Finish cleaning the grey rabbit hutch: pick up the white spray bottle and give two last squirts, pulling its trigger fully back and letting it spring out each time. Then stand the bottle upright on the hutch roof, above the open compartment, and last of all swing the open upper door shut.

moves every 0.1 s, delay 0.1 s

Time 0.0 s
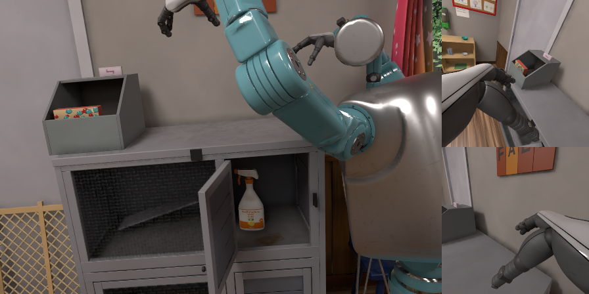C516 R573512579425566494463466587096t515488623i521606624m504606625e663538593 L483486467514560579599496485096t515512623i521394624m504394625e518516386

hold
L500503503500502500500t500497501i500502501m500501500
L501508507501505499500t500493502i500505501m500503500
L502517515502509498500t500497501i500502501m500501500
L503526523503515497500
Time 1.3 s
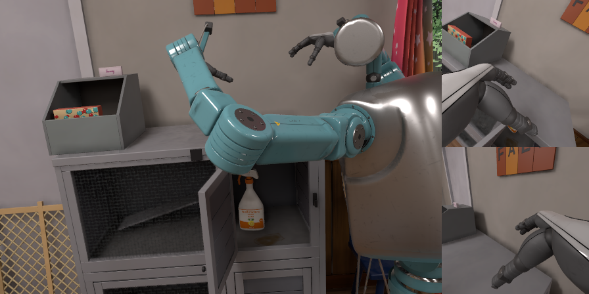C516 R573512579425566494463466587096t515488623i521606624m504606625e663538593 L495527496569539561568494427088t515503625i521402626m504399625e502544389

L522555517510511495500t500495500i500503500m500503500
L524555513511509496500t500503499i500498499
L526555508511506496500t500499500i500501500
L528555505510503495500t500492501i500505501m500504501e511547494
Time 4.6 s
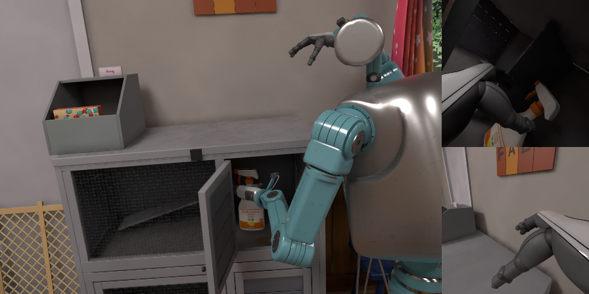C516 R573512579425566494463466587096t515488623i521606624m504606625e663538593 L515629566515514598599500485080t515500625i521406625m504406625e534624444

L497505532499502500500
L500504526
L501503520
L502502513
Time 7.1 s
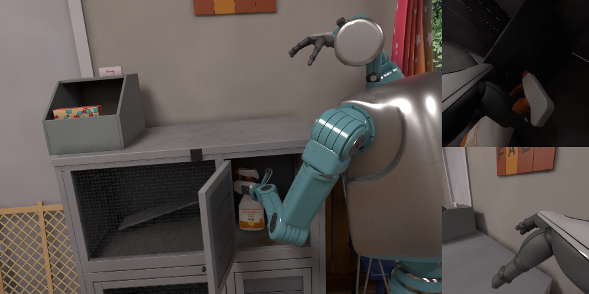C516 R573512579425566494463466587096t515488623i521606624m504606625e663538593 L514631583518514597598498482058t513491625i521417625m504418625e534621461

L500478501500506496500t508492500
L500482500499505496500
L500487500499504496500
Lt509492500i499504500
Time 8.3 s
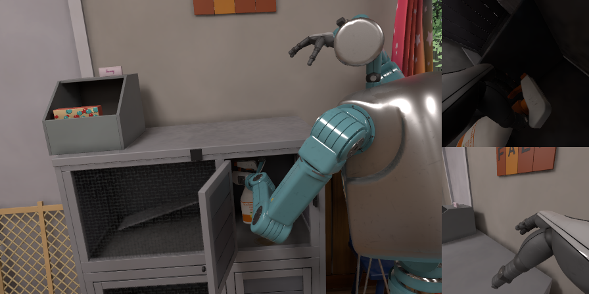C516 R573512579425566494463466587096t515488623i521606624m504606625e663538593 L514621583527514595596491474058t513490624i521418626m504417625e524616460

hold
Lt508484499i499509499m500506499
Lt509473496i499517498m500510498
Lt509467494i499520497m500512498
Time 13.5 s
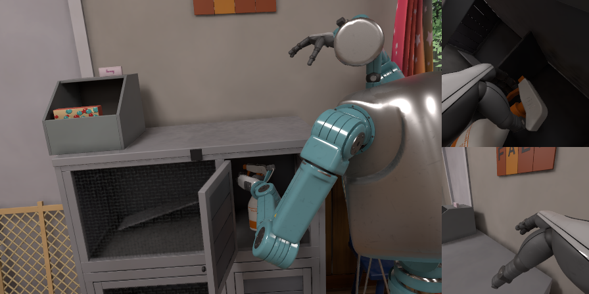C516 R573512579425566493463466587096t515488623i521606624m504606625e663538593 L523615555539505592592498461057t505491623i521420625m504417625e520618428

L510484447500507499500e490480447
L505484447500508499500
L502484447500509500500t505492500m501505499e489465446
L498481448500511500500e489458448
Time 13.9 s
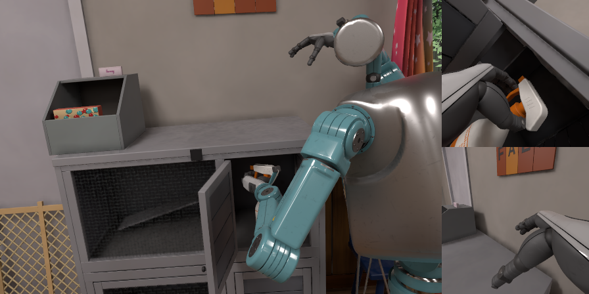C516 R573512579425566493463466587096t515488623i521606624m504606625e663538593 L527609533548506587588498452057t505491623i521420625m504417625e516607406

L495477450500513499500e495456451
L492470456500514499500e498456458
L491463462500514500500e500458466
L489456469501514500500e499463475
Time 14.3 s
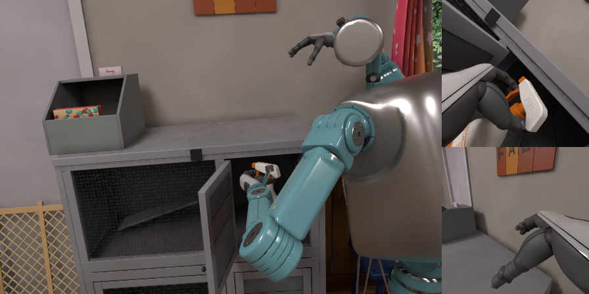C516 R573512579425566494463466587096t515488623i521606624m504606625e663538593 L525599513563506577577498437057t504491623i521421625m504417625e514589388

L488452475499514499500e499470482
L488446482500512499500e495474491
L490445487500510499500e493479496
L492443492500508499500e490481500
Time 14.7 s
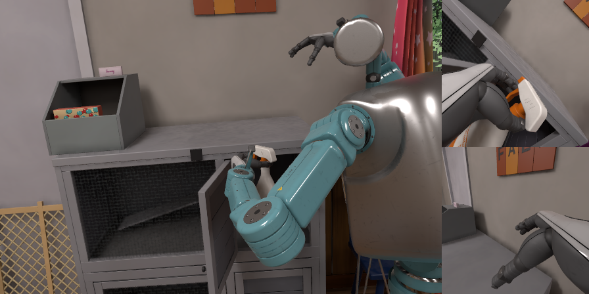C516 R573512579425566494463466587096t515488623i521606624m504606625e663538593 L521579503577506564564498423057t504491623i521421625m504417625e512578383

L493443496500506499500e487479503
L495442500e485473504
L498442503501502499500e484469506
L500442506
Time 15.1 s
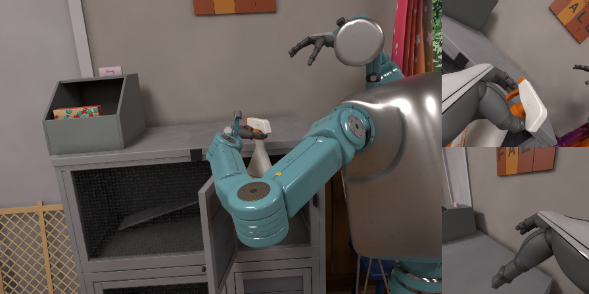C516 R573512579425566494463466587096t515488623i521606624m504606625e663538593 L519559502581506558558497419057t504491623i521421625m504417625e508570384

L501443508
L503444511500500500500
L504445515
L505448522e490447519
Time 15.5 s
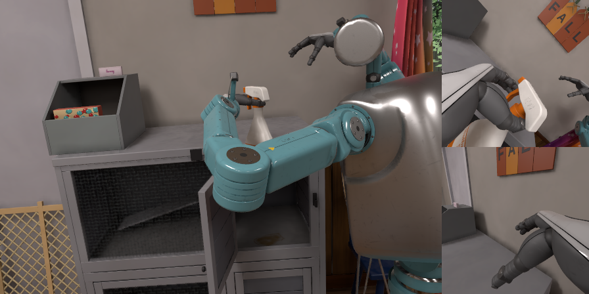C516 R573512579425566494463466587096t515488623i521606624m504606625e663538593 L520535505582506557557498418057t504491623i521421625m504417625e502554388

L505452527500499499500e491452524
L506459535500498499500e490457532
L507464540e490462538
L508474547e489468544
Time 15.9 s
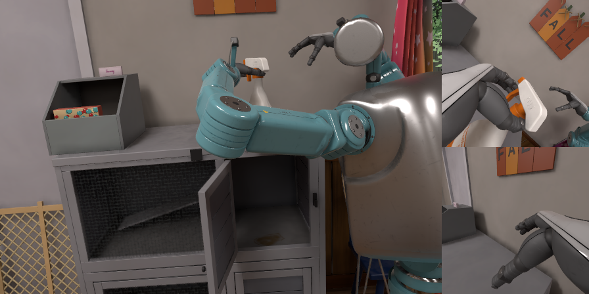C516 R573512579425566494463466587096t515488623i521606624m504606625e663538593 L523514518581506558558497419057t504491623i521421625m504417625e497530403

L507483551t507491501i501503500m499504500e490473549
L507491553e490481552
L507497553e491489553
L506503552500500499500e494493552
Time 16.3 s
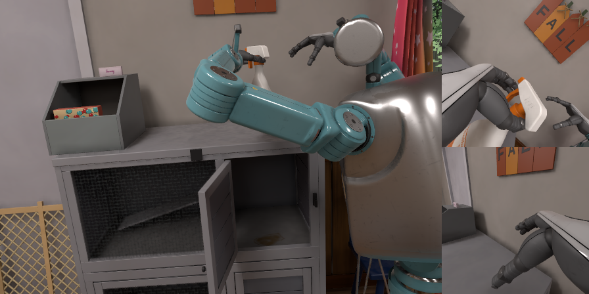C516 R573512579425566494463466587096t515488623i521606624m504606625e663538593 L526508540582506558558497418057t504491623i522421626m503417626e492522425

L505507549e497497549
L504511539500500500500e498502539
L502514528e498505526
L500516514500500500500e498506514
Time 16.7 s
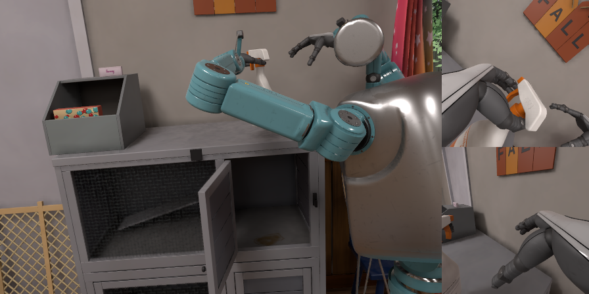C516 R573512579425566494463467587096t515488623i521606624m504606625e663539593 L529512557582506557557497418057t504490623i522421626m503417626e491522439

L499515504e498505503
L498513499
L497508498
L497504497
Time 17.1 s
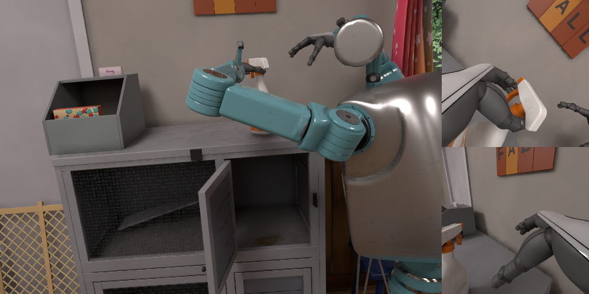C516 R573512579425566494463467587096t515488623i521606624m504606625e663539593 L528519561582505557557497418057t504491623i522421626m503417626e490525443

L498503498
L499503499
hold
hold
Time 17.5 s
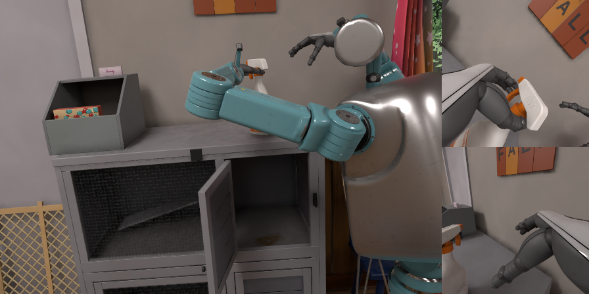C516 R573512579425566494463466587096t515488623i521606624m504606625e663538593 L527520560582505557557498418057t507491624i523421626m504417626e490526442

hold
L500509500t503493500i499503500m500503500
L500516499t500498500i500501500m500501500
L500518500t497500500i500499500m500499500
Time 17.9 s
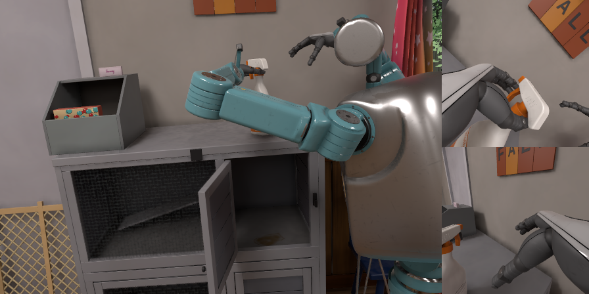C516 R573512579425566494463466587096t515488623i521606624m504606625e663538593 L528521560582505557557498418058t511492624i523420626m504418626e489527442

L500516501t495500500m500497500
L500510501t496500500i500499500m500496500
Lt498501500i500498500m500496500
Lt500504500i500493500m500494500
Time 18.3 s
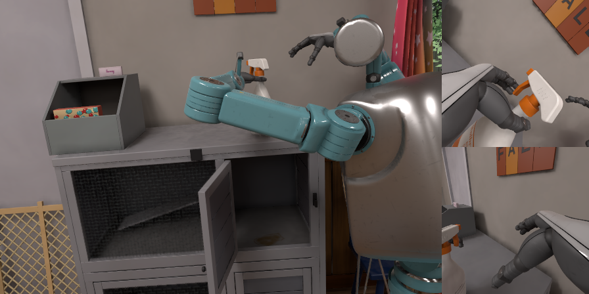C516 R573512579425566494463466587096t515488623i521606624m504606625e663539593 L528526560582506557557497418063t508495624i523419626m504416626e489529442

Lt504510500i499486500m500490500
Lt507511500i499487500m500491500
Lt508508499
Lt507503500
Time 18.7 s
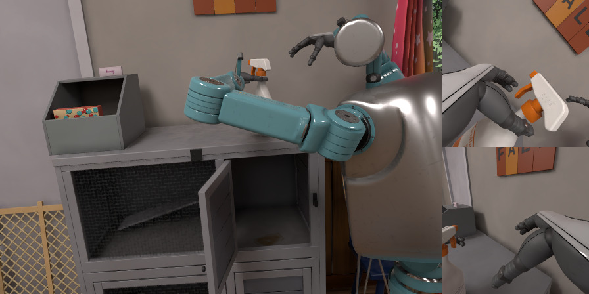C516 R573512579425566494463466587096t515488623i521606624m504606625e663538593 L528526560582506557557497418088t512508624i522405626m504405626e489529442

Lt506500500
Li499500500
L501499499t504497501
L502500498t502496501
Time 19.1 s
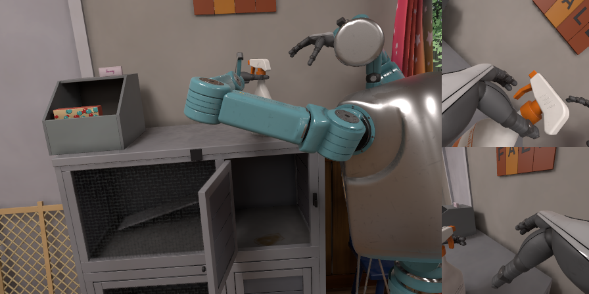C516 R573512579425566494463466587096t515488623i521606624m504606625e663538593 L528526560582506557557497418091t517510623i521404626m504404626e489529442

L503500495t501496501
L505500493t500496501
L504501490t499496501
L501500487t497497500
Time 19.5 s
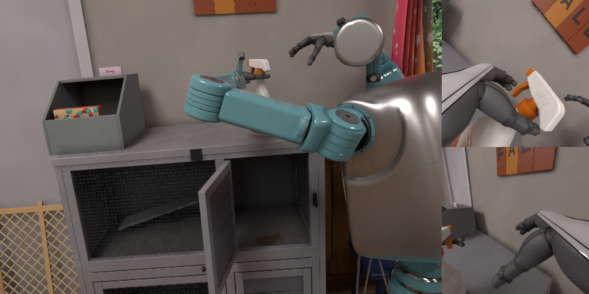C516 R573512579425566494463466587096t515488623i521606624m504606625e663538593 L529526558582505557557497418087t519506624i521404626m504404626e489527440

L493500483
L483498481t498501500i500499500
L473498479t499496500i500503500m501503500
L466500477499498498500t499495500i500504500m501504500
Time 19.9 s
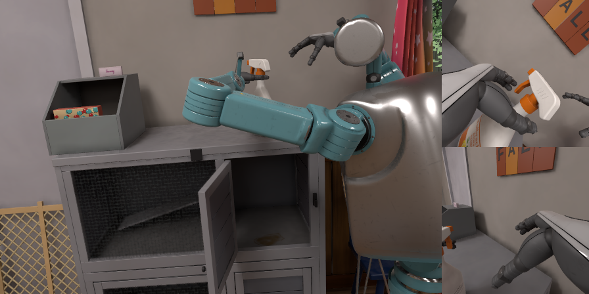C516 R573512579425566494463466587096t515488623i521606624m504606625e663539593 L525526550582505557557497418085t516504625i521403626m504404626e487534431

L466505479496495495500t499490500i500509500m500504500
L470511484493492492500t499497500i500503500m500505500
L474521487489489490500t500493500i500507500m500509500
L478529485485486489500t500497500i500503500m500505500
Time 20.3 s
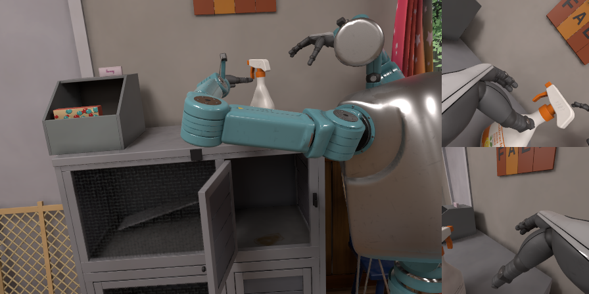C516 R573512579425566494463466587096t515488623i521606624m504606625e663538593 L511529543577503564563486424071t515496625i521410626m504410626e488535421

L478532477483484490500t500492500i500509500m500505500
L476532468482485493500t500492500i500503500m500506500
L473532460483487495500t500491500i500507500m500507500
L472532456486489497500t500492499m500506499e515505464
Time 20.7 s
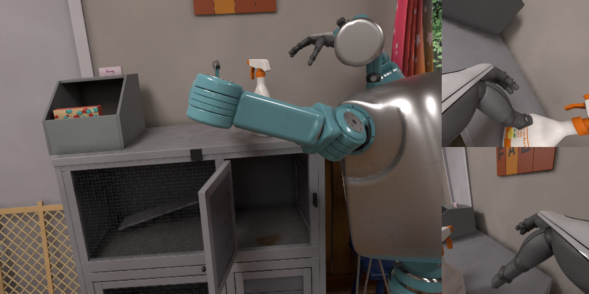C516 R573512579425566494463466587096t515488623i521606624m504606625e663538593 L502541535565510576573464442057t515489625i521417626m504416626e494526412

L473533455489492499500t500491499i500510499m500506499e511522463
L473534457492495500500t500497500i500506500m500506500
L471537459494497499500t500497500i500506500m500510500
L470540461496498499500t500497500i500505500m500505500
